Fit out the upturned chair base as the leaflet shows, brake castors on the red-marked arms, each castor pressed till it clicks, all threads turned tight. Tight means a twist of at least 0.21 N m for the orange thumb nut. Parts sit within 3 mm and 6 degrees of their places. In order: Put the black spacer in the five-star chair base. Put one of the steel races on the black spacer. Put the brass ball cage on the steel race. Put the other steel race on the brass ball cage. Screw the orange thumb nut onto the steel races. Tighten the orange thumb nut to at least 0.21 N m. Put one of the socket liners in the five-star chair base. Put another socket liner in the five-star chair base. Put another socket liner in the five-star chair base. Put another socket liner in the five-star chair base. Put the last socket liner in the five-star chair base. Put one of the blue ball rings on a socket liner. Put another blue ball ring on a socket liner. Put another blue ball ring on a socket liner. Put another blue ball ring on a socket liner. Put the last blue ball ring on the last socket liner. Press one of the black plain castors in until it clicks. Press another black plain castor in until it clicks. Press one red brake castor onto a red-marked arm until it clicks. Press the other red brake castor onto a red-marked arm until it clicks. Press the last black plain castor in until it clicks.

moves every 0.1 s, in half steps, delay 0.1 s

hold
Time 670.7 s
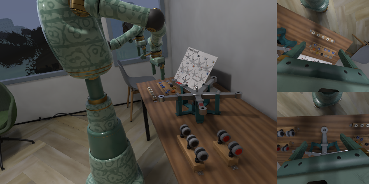C524 R517607531500600500464500593110e513518468 L494596622500600500465500594110e432560592

Le497502510
Le491504523
Le488504528
hold
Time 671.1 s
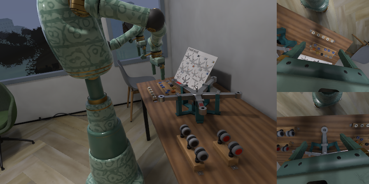C524 R517607531500600500464500593110e513518468 L494596622499600500465500594110e431561594

R498498499
L498498499
hold
hold
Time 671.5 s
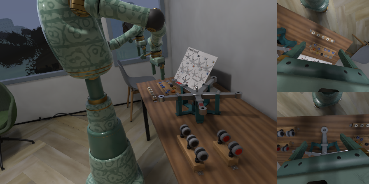C524 R517607531500600500464500593110e513518468 L494596622500600500465500594110e430561596

hold
B501500496
B504501487
B507502475
B510503463
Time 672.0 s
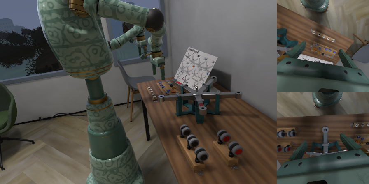C524 R518607529500600500467500594110e513518466 L497596621500600500468500595110e432561596

B513504453
B516504444
B519504436
B521505429
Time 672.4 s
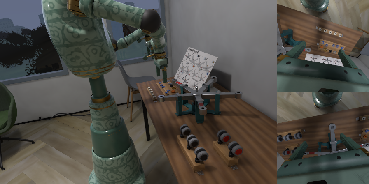C524 R522607516500600500483500599110e506518454 L517596609500600500484500599110e449561596

B522505423
B523505420
B524505418
B523505418
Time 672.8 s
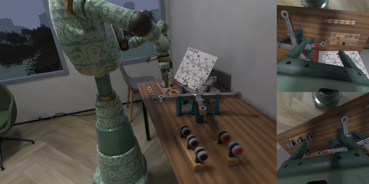C524 R524607499500600500503500600110e498518443 L538596592499600500504500600110e466561593

B522505420
B522505425
B521505430
B518505436
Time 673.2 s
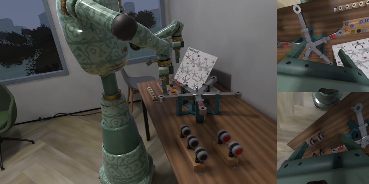C524 R522607480500600500526500597110e483518431 L556596567499600500526500596110e487561584

B515504444
B513503455
B510503465
B507502476
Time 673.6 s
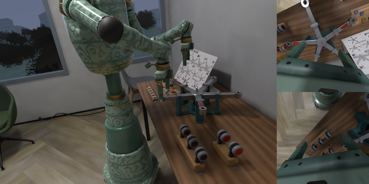C524 R518607467500600500540500592110e472518425 L565596548499600500541500591110e501561575

B504501488
hold
hold
hold
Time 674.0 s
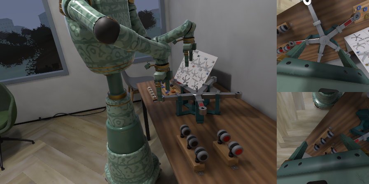C524 R518607465500600500543500590110e469518424 L567596544499600500544500590110e504561573

L500498500
L508496498499504497500
L518490497499510495500
L525482497497518489500e524496526
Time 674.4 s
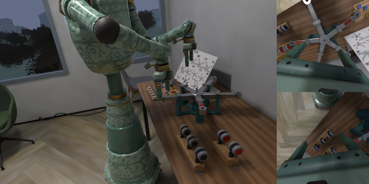C524 R517607465500600500543500590110e469518424 L568595544501600500546500589110e505561573

L534476495497524486500e533494538
L541472494499530483500e541490548
L545470495499536483500e547484554
L543470498500542481500e551480563
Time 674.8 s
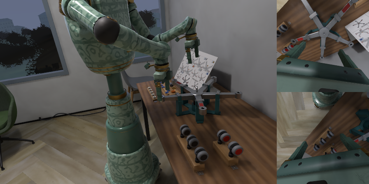C524 R517607465500600500543500590110e469518424 L577590543512599497564494577110e514559583

L539472500501546482500e554472572
L534478509505550484500e556464582
L529486522507552488500e556452590
L521496538510552492500e552444596
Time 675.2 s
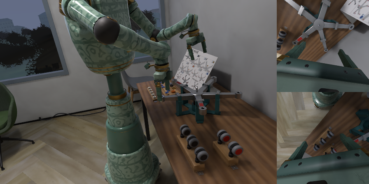C524 R517607465500600500543500590110e469518424 L585586544522597495585484549110e526551599

L515504556513550498500e545434599
L509512578515548502500e538424604
L501518599515544507500e527416607
L492524621514538511500e515410607
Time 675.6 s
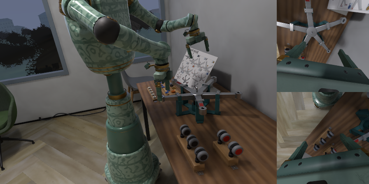C524 R518607465500600500543500590110e469518424 L587588557521598497596480520110e533540614

L486524641514528515500e501408603
L478520657511520516500e489404600
L470514666508512519500e476404595
L461508670506504517500e465406586
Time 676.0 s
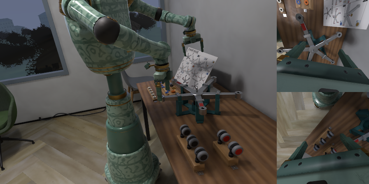C524 R518607465500600500543500590110e469518424 L584592587511599503599489499110e534522636

L453500668502498515500e454412577
L447496662500494512500e444418569
L443492650497488510500e438426561
L438488638496484507500
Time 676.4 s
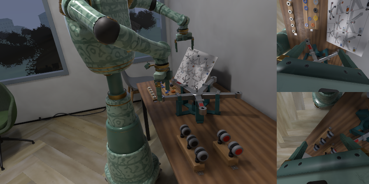C524 R517607465500600500543500590110e469518424 L575593622501600505600499502110e524503653

L439488622496484502500
Re502500501 L442488605497484501500e441452532
L447488587497484501500e447464526
L453490570496486500500e453476521
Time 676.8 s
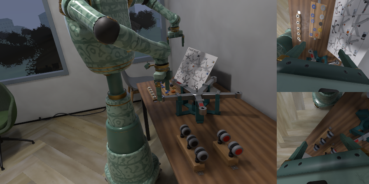C524 R517607465500600500543500590110e469518424 L563590646499600502599500514110e512490662

L461492553498490499500
L474494536498492499500
L486498520
L495498509
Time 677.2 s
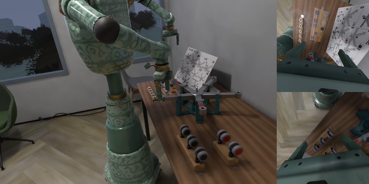C524 R517607465500600500543500590110e469518424 L556589657500600500598500521110e503486666

hold
hold
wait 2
L499500497
hold
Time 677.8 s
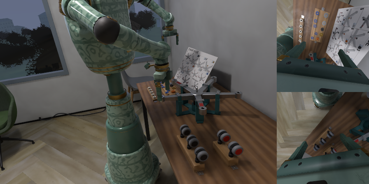C524 R517607465500600500543500590110e469518424 L556588657500600500598500521110e503485666

hold
hold
R498482499500502500500 L500498500
R497464493500504500500
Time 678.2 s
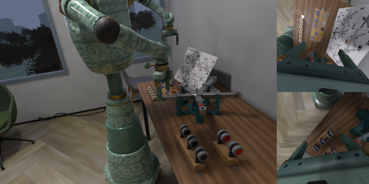C524 R517606465500600500543500590110e469517423 L556588657500600500598500521110e503485666

R491442483500506500500
R484426472500508500492
R478414459500510500500
R473410449502512501492
